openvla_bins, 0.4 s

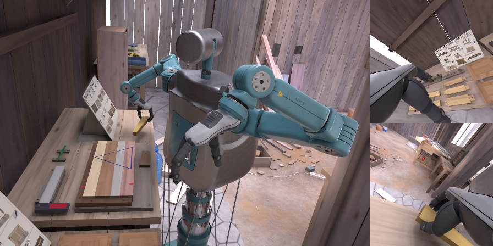R -238 -27 1711, -7 84 53, 97 17 -15, 33, tips 15 22 124, 22 70 126, 4 70 126. L 27 100 626, -9 91 41, 84 -15 53, 96, tips 15 12 123, 21 -106 124, 4 -106 125. Base. Camera 788, 9 -91 -41

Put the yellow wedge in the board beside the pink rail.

125 154 66 130 102 117 48 128 126 129 128 129 129 128 128 128 128 128 128 128 128 128 255 128 128 128 128 128 128 128 128 128 128 128 128
